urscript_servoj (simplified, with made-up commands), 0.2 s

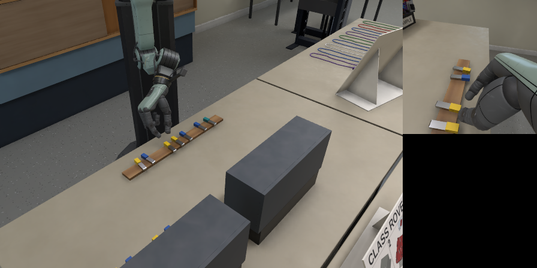R joints -17 -9 126 -30 -81 81, 539 52 58, 42 26 -87, 53 -85 0, 8, tips 20 37 149, 21 75 150, 8 52 89, -14 49 80. Torso joints 617. Base. Camera 1484 90 754, -79 9 -60, 11 99 0
servoj([-0.3033, -0.1521, 2.2009, -0.5151, -1.4134, 1.4077])
rq_move(237)
set_thumb([0.020, 0.037, 0.149])
set_index([0.021, 0.075, 0.150])
set_middle([0.008, 0.052, 0.089])
set_ring([-0.014, 0.049, 0.080])
set_torso([0.617])
set_base([0.000, 0.000, 0.0000])

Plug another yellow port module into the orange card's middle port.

servoj([-0.3029, -0.1330, 2.1449, -0.5183, -1.3819, 1.4255])
rq_move(239)
set_thumb([0.020, 0.036, 0.149])
set_ring([-0.014, 0.048, 0.079])
